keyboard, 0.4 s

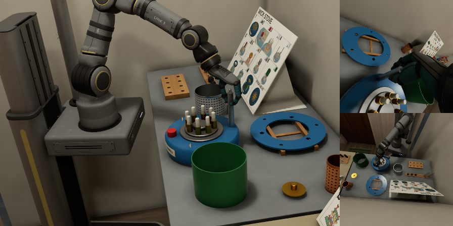R 120 587 1167, -1 100 2, 77 2 -64, 10, tips 13 28 104, 20 52 105, 4 50 105. Base. Camera 734, -5 46 89, 99 10 0

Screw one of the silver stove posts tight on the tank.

> d1 r1 e47 x10
